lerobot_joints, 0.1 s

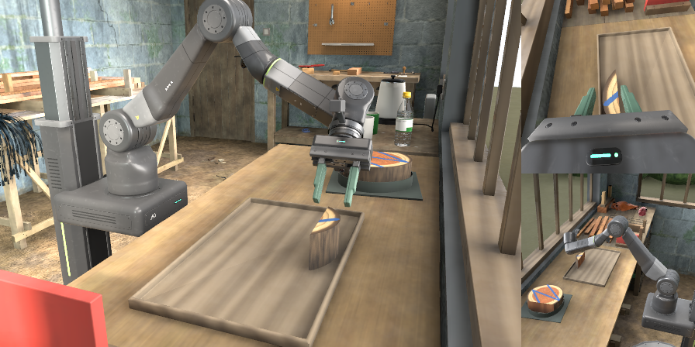R joints 5 55 61 -49 68 -74, 705 -251 122, 0 -70 -71, -100 -1 0, 46. Torso joints 399. Base. Camera 861 -1008 402, -35 89 -29, 93 37 0
{"j1.pos": 4.6, "j2.pos": 55.5, "j3.pos": 61.2, "j4.pos": -49.1, "j5.pos": 68.1, "j6.pos": -73.8, "grip.pos": 42, "t1.pos": 398.9, "forward.pos": 0.0, "left.pos": 0.0, "turn_left.pos": 0.0}

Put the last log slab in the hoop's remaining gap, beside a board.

{"j1.pos": 4.6, "j2.pos": 56.4, "j3.pos": 62.3, "j4.pos": -49.7, "j5.pos": 66.8, "j6.pos": -72.2, "grip.pos": 49, "t1.pos": 398.8, "forward.pos": 0.0, "left.pos": 0.0, "turn_left.pos": 0.0}
